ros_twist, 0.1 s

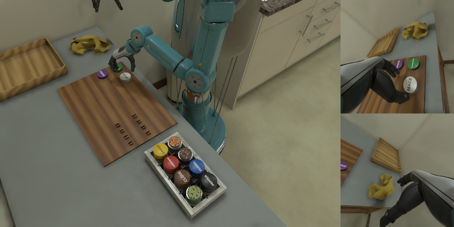R 429 -228 209, 0 0 -100, 100 0 0, 96, tips 15 -12 123, 21 106 124, 4 106 125. L 373 62 77, -1 1 -100, -96 27 1, 58, tips 15 -10 124, 21 -83 125, 4 -83 125. Base. Camera 266 938 841, -7 -61 -79, -99 12 0

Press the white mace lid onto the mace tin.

right_twist: {linear: {x: 0.000, y: 0.000, z: 0.000}, angular: {x: 0.00, y: 0.00, z: 0.00}}
right_gripper: {position: 0.096}
right_thumb: {thumb_x: 0.000, thumb_y: 0.000, thumb_z: 0.000}
right_index: {index_x: 0.000, index_y: 0.000, index_z: 0.000}
right_middle: {middle_x: 0.000, middle_y: 0.000, middle_z: 0.000}
left_twist: {linear: {x: 0.015, y: -0.031, z: -0.110}, angular: {x: 0.00, y: 0.00, z: 0.00}}
left_gripper: {position: 0.058}
left_thumb: {thumb_x: 0.000, thumb_y: 0.000, thumb_z: 0.000}
left_index: {index_x: 0.000, index_y: 0.000, index_z: 0.000}
left_middle: {middle_x: 0.000, middle_y: 0.000, middle_z: 0.000}
cmd_vel: {linear: {x: 0.000, y: 0.000}, angular: {z: 0.00}}
